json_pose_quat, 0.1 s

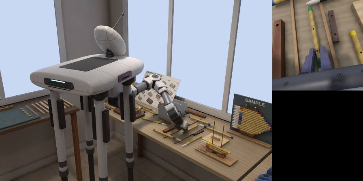R 479 -404 810, 61 -23 -76, -35 -94 0, 13. Base. Camera -1072 -856 1665, 83 45 -33, 48 -88 -1
{"arm": {"position": [0.479, -0.404, 0.810], "rotation": [0.062, 0.924, -0.166, 0.339], "gripper": 0.013}, "base": [0.000, 0.000, 0.000]}

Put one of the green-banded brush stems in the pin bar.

{"arm": {"position": [0.468, -0.417, 0.854], "rotation": [0.084, 0.911, -0.226, 0.334], "gripper": 0.000}}
